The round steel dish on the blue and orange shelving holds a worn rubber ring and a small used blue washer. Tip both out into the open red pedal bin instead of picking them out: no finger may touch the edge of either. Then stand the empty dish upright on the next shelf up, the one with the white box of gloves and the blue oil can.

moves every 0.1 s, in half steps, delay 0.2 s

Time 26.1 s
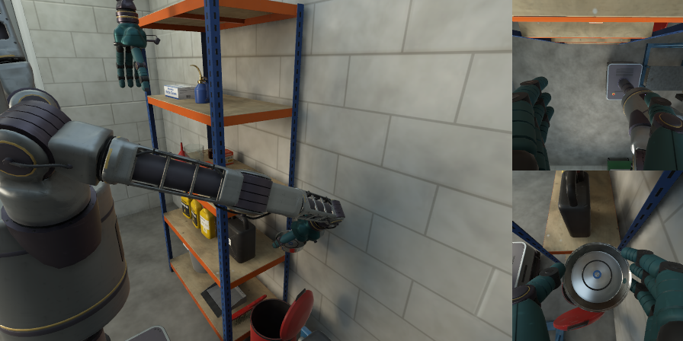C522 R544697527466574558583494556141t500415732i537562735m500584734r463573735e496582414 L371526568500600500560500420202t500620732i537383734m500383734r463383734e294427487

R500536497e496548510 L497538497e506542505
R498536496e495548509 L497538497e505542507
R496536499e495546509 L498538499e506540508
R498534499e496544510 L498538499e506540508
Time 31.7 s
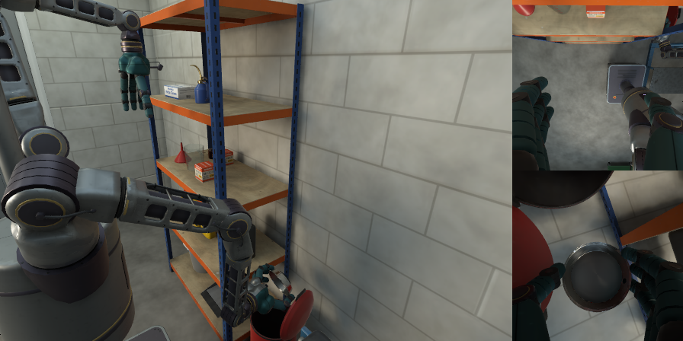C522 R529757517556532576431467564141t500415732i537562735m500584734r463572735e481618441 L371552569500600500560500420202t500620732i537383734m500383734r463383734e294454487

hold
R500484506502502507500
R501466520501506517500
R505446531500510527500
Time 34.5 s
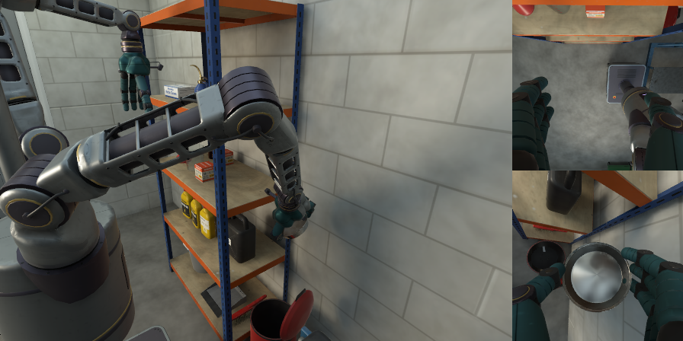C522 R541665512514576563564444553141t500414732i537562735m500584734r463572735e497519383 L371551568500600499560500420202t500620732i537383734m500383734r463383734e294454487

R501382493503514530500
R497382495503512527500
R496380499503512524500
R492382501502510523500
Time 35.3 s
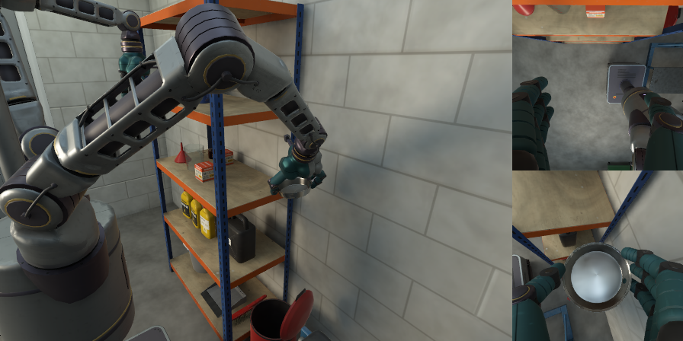C522 R540614509496576565592477532141t500414732i537562735m500584734r463572734e483496375 L371552568500600500560500420202t500620732i537383734m500383734r463383734e294454487

R483382514501502514500
R480384517501500511500
R477384520502498510500
R476386521501498508500
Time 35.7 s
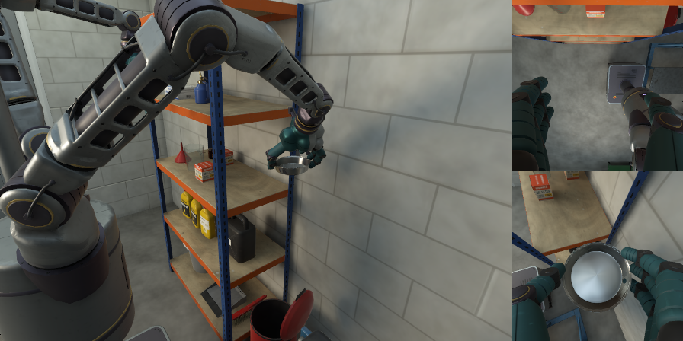C522 R537590512490575565595488528141t500415732i537562735m500584734r463572734e476487377 L371552568500600500560500420202t500620732i537383734m500383734r463383734e294454487

R473386524502496507500
R469390529502494504500
R465392533502494501500
R460394540502494501500
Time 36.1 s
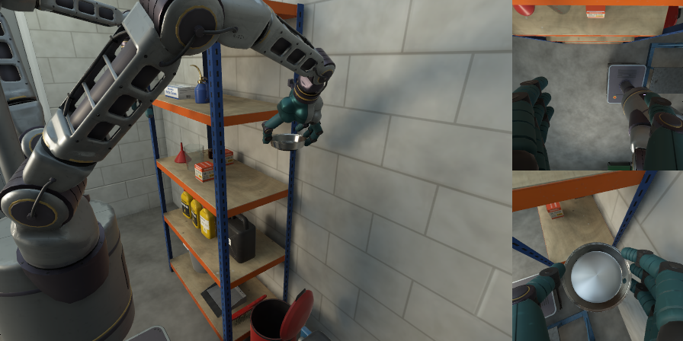C522 R532566517485575565596494528141t500415732i537562735m500584734r463572734e470481380 L371552568500600500560500420202t500620732i537383734m500383734r463383734e294454487

R458398545502492501500
R452408551503492500500
R449418559504492498500
R442428566504492498500
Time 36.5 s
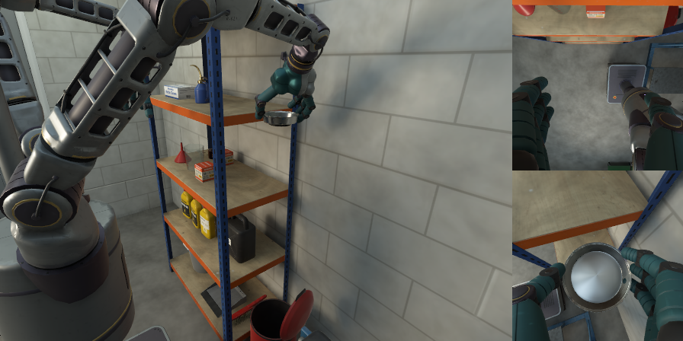C522 R524545525482574564594495533141t500415732i537562735m500584734r463572734e466477385 L371551568500600500560500420202t500620732i537383734m500383734r463383734e294454487

R435438574501494498500
R433452580501496498500
R430466583503496500500
R431482585503496500500e502512555
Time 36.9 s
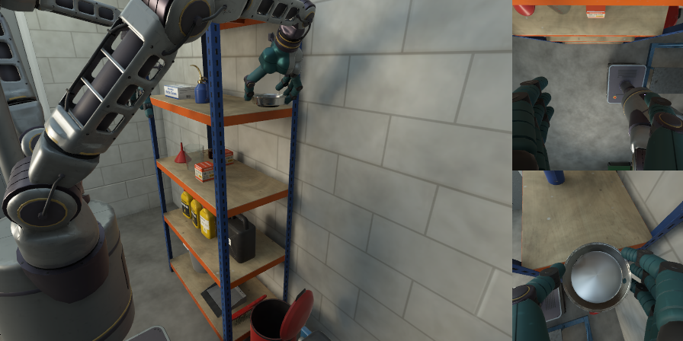C522 R512530539479574563593494537141t500415732i537562735m500584734r463572734e464476395 L371552568500600500560500420202t500620732i537383734m500383734r463383734e294454487

R431494585
R437512578504498498500
R444524568504498498500
R459536547
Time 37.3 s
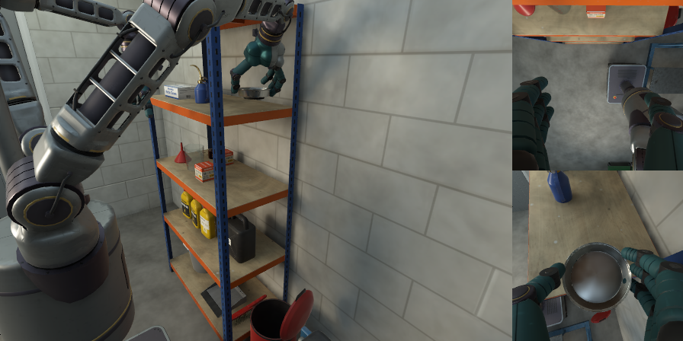C522 R498526559477575562591495540141t500415732i537562735m500584734r463572734e463477408 L371552569500600500560500420202t500620732i537383734m500383734r463383734e294454487

R475542526
R491530508
R497510497
hold
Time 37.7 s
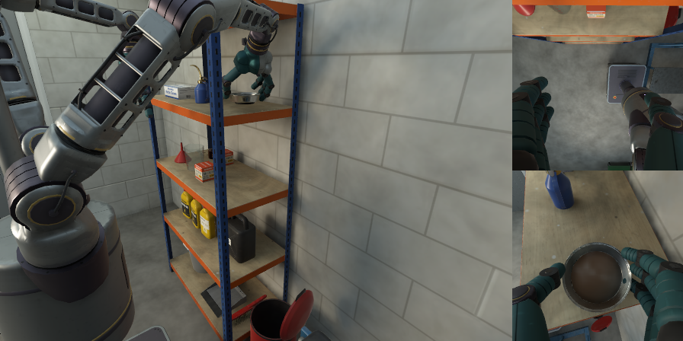C522 R488534571477575562591494541141t500415732i537562735m500584734r463572734e463479415 L371552569500600500560500420202t500620732i537383734m500383734r463383734e294454487

hold
hold
hold
R502496494
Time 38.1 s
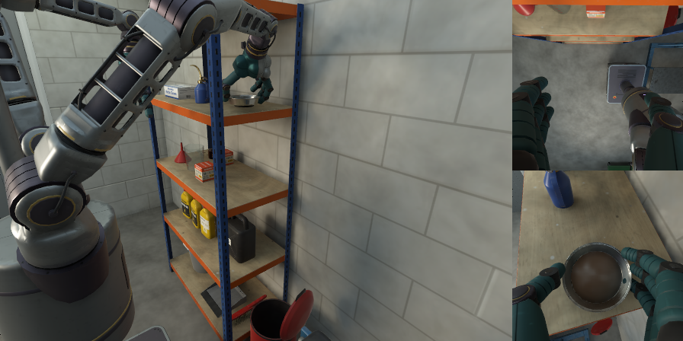C522 R488536571477574563591493541141t500415732i537562735m500584734r463572734e463479414 L371552569500600500560500420202t500620732i537383734m500383734r463383734e294454487

R502498494
hold
R500496494499500502500
hold
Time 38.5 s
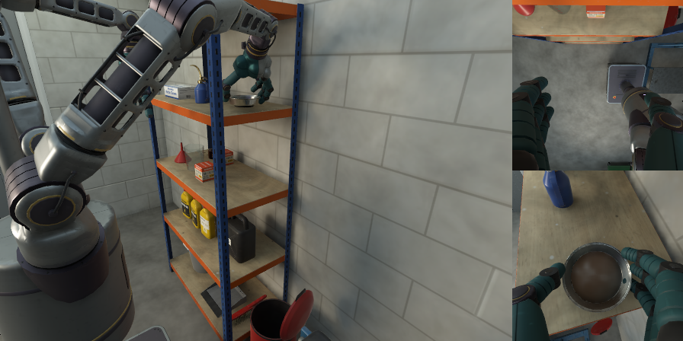C522 R488536571477574563591493541141t500415732i537562735m500584734r463572734e463479414 L371552569500600500560500420202t500620732i537383734m500383734r463383734e294454487

hold
hold
R500500494
R500504494
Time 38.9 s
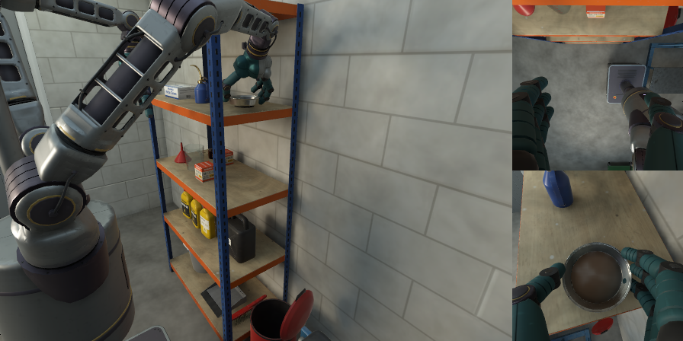C522 R488537571477574563591494541141t500415732i537562735m500584734r463572734e463479415 L371552569500600500560500420202t500620732i537383734m500383734r463383734e294454487

R500508494
R500506497
R498506496
R498506496
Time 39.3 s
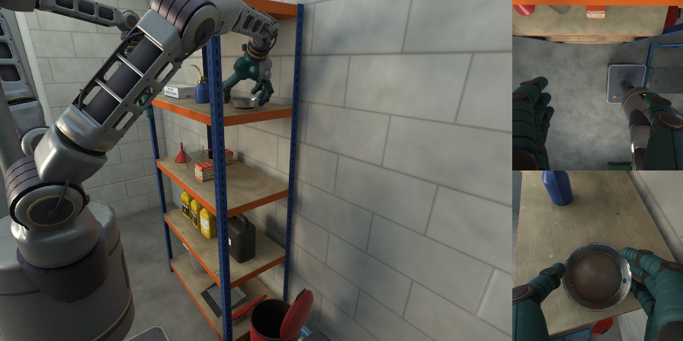C522 R488539571477574563591494541141t500415732i537562735m500584734r463572734e463479414 L371552569500600500560500420202t500620732i537383734m500383734r463383734e294454487

R500494494
hold
hold
R498496496
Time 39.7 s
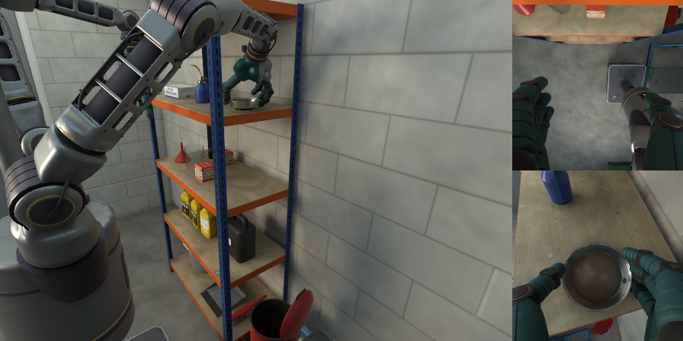C522 R488539571477574563591494541141t500415732i537562735m500584734r463573734e464479414 L371552569500600500560500420202t500620732i537383734m500383734r463383734e294454487

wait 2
Rt500520501m500483501r500484499
R498496496t500510501m500492501r500492500
Rt500499500m500501500r500500501
Ri500501500r500501500
Rt500498500i500502500m500501500r500501500
Rt500498500i500503500m500502500r500502500
Rt500497500i500505500m500503500r500503500
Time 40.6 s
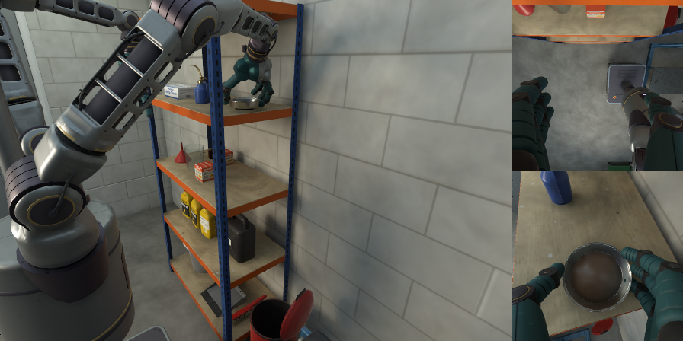C522 R488539571477574563591494541144t500413732i537562735m500586734r463574735e463479414 L371552569500600500560500420202t500620732i537383734m500383734r463383734e294454487

Rt500493500i500514500m500509500r500512500
Rt500489500i500524500m500512500r500516500
Rt500488500i500526500m500514500r500518500
Rt500493500i500521500
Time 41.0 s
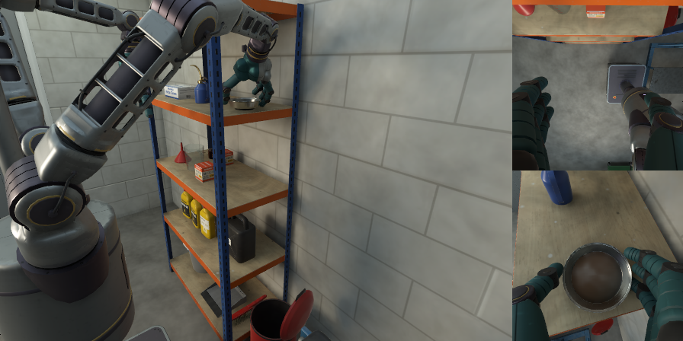C522 R488539571477574563591494541155t500408732i537571735m500592734r463582735e464479414 L371552569500600500560500420202t500620732i537383734m500383734r463383734e294454487

Rt500498500m500503500
Rm500498500
Rm500496500
Rm500496500
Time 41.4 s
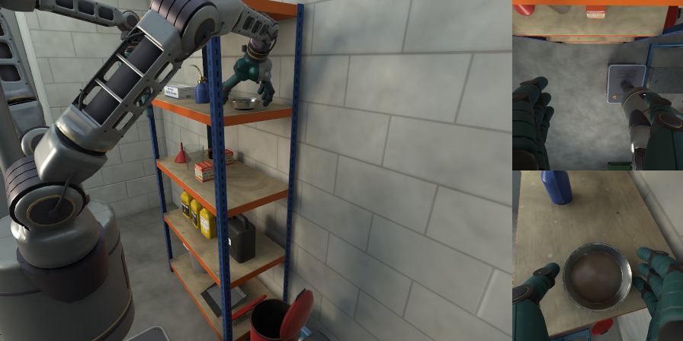C522 R488539571477574563591494541173t500401732i537596735m500602734r463596735e464479414 L371552569500600500560500420202t500620732i537383734m500383734r463383734e294454487

R501488493t500497499i500503499m500499500r500502499
R502476489t500498500
R507462483t500498500r500502500
R512456474r500501500
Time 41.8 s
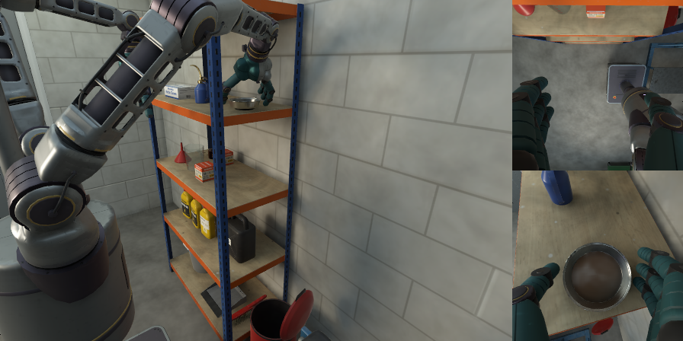C522 R489538571477574563591494541170t500400732i537597735m500598734r463597735e463479414 L371552569500600500560500420202t500620732i537383734m500383734r463383734e294454487

R523454462
R535458451
R547466440502500501500
R555472431502502501500
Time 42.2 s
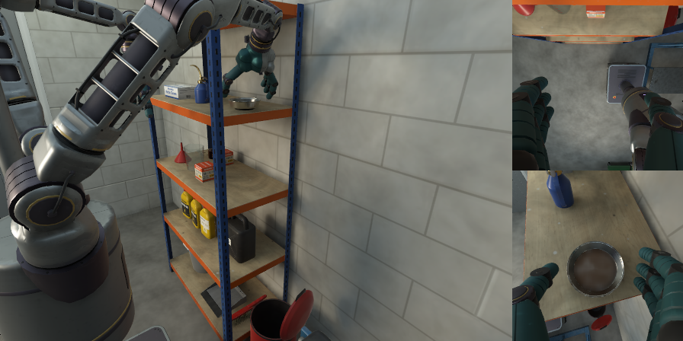C522 R492530565477574563591494541172t500399732i537599734m500599734r463598735e462477411 L371552569500600500560500420202t500620732i537383734m500383734r463383734e294454487

R559480424
R560486422500504500500
R559490424
R555494425499504502500
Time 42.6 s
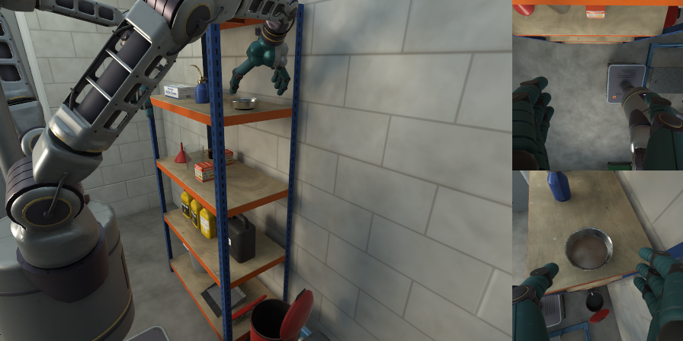C522 R504525551478574564592493539172t500398732i537599734m500599734r463598735e463476403 L371552569500600499560500420202t500620732i537383734m500383734r463383734e294454487

R549496434
R542498446499502502500
R526498464
R509498484
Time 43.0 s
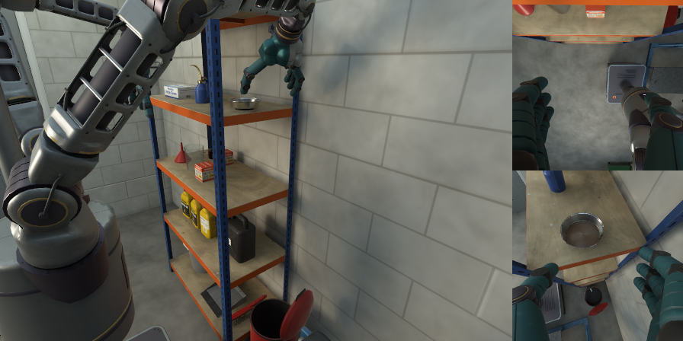C522 R515524536480573565593494536172t500398732i537599734m500599734r463598735e464475394 L371552568500600499560500420202t500620732i537383734m500383734r463383734e294454487

hold
hold
hold
hold
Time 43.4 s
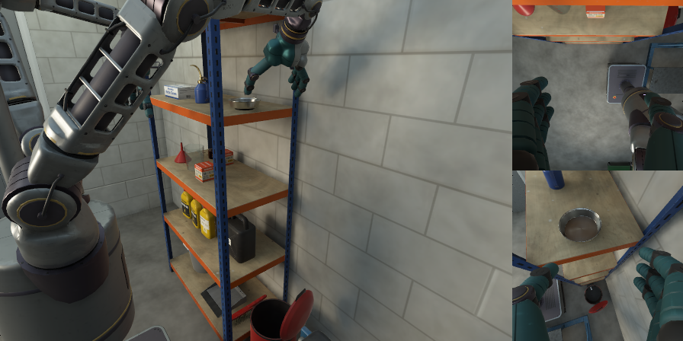C522 R518524533479573565593494536172t500398732i537599734m500599734r463598735e464476392 L371552568500600500560500420202t500620732i537383734m500383734r463383734e294454487

hold
R496496499
hold
hold
R497498497
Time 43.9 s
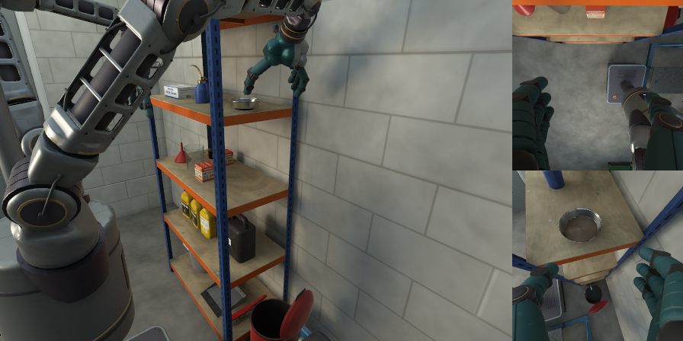C522 R518524534479574565593494536172t500398732i537599734m500599734r463598735e464475393 L371552568500600500560500420202t500620732i537383734m500383734r463383734e294454487

hold
hold
hold
hold
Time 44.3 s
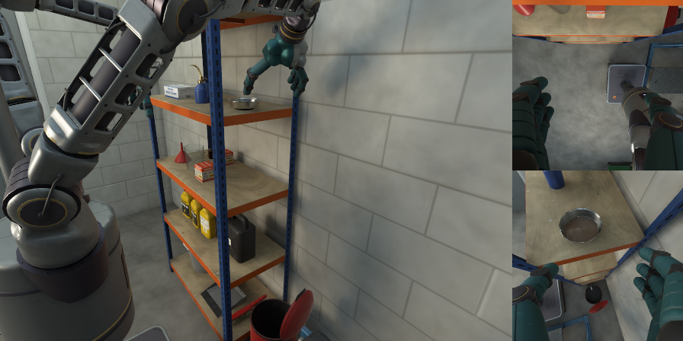C522 R517525534479574564593494536172t500398732i537599734m500599734r463598735e464475393 L371552568500600500560500420202t500620732i537383734m500383734r463383734e294454487

hold
hold
hold
hold
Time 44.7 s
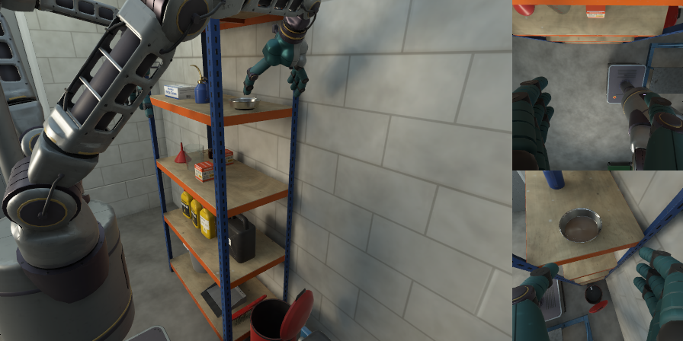C522 R517525534479574565593494536172t500398732i537599734m500599734r463598735e464475393 L371552568500600500560500420202t500620732i537383734m500383734r463383734e294454487

hold
hold
hold
hold
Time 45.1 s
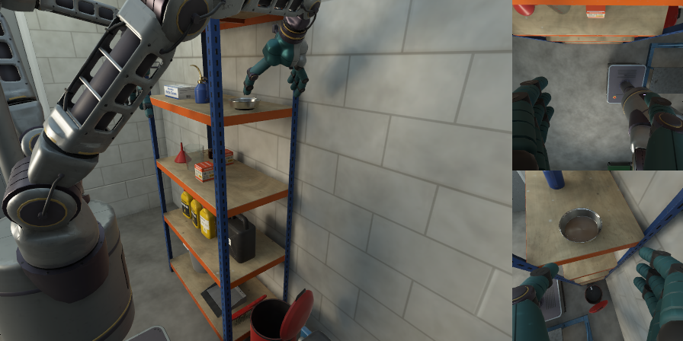C522 R517525534479574565593494536172t500398732i537599734m500599734r463598735e464475393 L371552568500600500560500420202t500620732i537383734m500383734r463383734e294454487

done
